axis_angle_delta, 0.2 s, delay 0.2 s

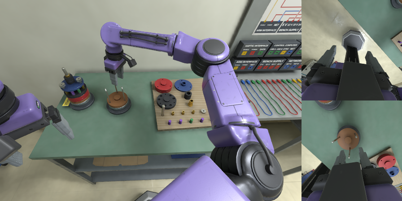R 612 -191 187, 10 6 -99, 57 -82 1, 44. L 349 86 306, 0 0 -100, 0 -100 0, 94. Base. Head -34 49. Camera 114 -42 593, 55 -37 -75, -57 -83 0

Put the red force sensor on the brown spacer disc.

right position: -1.3 -11.4 -1.9; rotation: -0.04 0.21 -0.98 2.1; gripper: 4.8
left position: 0.0 -0.2 0.0; rotation: 0.99 -0.10 -0.02 0.1
base: 0.0 0.0 0.0
